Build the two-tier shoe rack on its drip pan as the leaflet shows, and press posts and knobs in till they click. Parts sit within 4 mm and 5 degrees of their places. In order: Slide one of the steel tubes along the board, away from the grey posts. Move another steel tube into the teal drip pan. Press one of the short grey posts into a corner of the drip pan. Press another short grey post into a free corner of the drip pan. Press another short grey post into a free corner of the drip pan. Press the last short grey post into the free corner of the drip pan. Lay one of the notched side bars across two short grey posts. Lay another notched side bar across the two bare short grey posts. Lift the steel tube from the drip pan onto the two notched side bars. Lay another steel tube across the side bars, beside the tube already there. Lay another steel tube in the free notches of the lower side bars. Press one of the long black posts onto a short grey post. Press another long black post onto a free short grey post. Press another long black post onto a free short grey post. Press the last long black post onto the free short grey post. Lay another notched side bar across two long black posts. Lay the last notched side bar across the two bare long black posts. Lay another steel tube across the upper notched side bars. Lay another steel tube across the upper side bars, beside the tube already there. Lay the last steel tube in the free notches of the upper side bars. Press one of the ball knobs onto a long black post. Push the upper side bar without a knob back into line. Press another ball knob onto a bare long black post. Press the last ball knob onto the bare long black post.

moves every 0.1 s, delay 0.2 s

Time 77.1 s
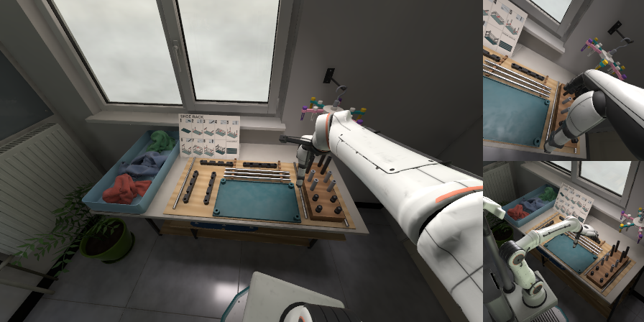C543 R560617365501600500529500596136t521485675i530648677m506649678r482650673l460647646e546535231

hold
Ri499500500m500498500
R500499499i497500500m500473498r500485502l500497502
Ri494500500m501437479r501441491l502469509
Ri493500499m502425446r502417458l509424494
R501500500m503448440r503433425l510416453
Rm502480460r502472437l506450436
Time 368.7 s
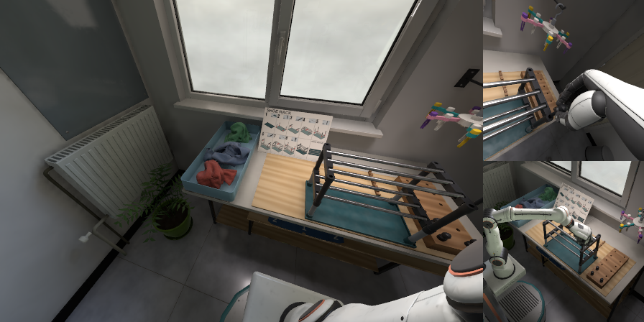C543 R676590318505600501594495535012t521550676i533583678m508584678r485560580l469559572e554534251

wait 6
R500500500
hold
hold
hold
R499502499
R499504499
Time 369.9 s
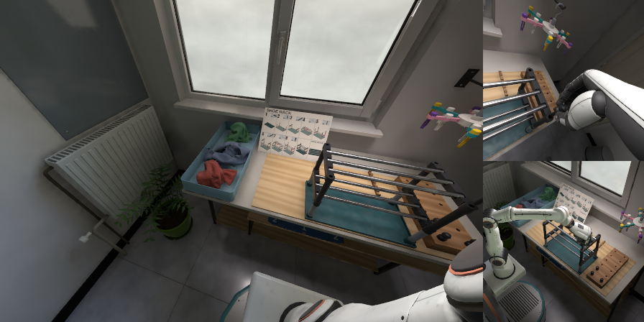C543 R676590318505600501594495535012t521550676i533583678m508584678r485560580l469559572e554534251

R499505499499500501500
R499506500
R499506500
R499505499
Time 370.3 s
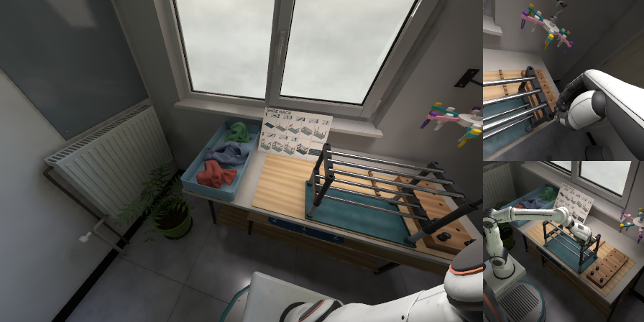C543 R676593318504600500594496535012t521550676i533583678m508584678r485560580l469559572e554534251

R499503499
hold
hold
hold
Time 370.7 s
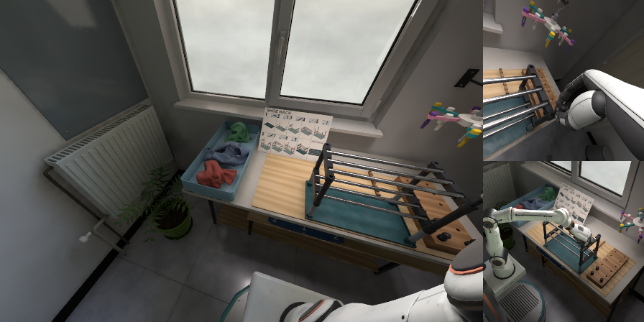C543 R676595318504600500594496535012t521550676i533583678m508584678r485560580l469559572e554534251

hold
R499502500
R500506500
R501507500
R502506501
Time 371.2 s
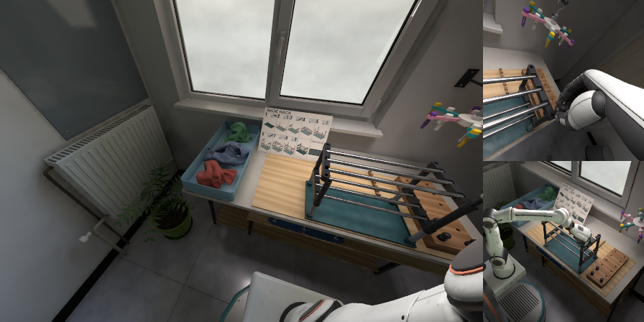C543 R676595318504600500594496535012t521550676i533583678m508584678r485560580l469559572e554534251

R501504501
R500502500
R499501500
R499502500
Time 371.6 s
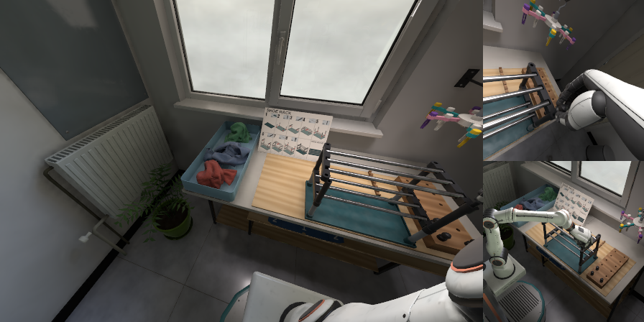C543 R677598318504600500594496535012t521550676i533583678m508584678r485560580l469559572e555534251

R499505500
R499506499
R499505499
Ri498490496m500492496r500501499
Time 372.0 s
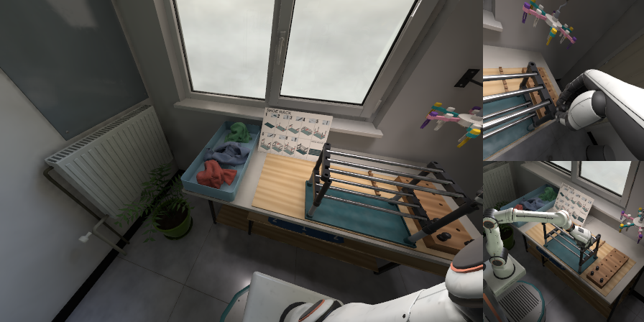C543 R676600318504600500593496535012t521550676i533583678m508584678r485560580l469559572e555534251

hold
hold
R500499500
hold
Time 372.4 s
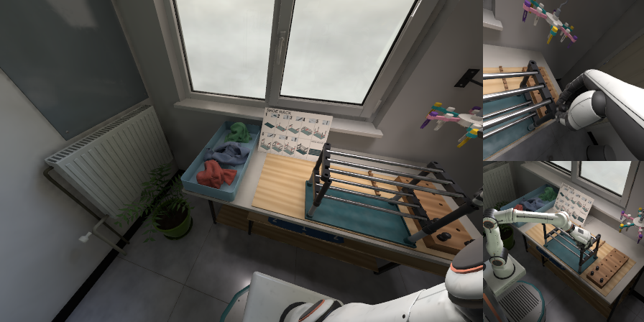C543 R676601318504600500594496535012t521550676i533583678m508584677r486561579l469559572e555534251

hold
R499504499t501519494i498489497m500490496
R499510499t502526490i498485495m500487494
R499512500t502527490
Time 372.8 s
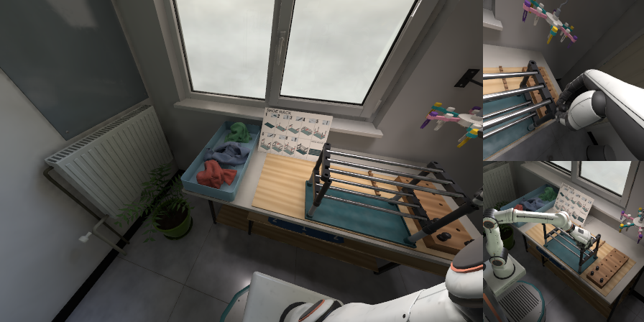C543 R677601318504600500593496535012t521550676i533583678m508584677r486561579l469559572e555534251

R499512500m499486494
R499515500t503527490
R499519500
R500519499
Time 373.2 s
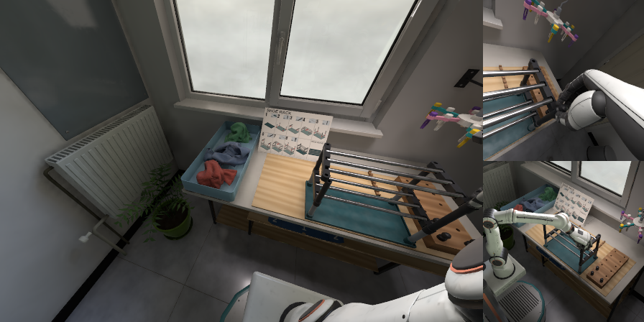C543 R677604318505600501593495535011t521550676i534582678m509584677r486561579l469559572e555534251

R500517499
R500513500
R500507500
R500502500
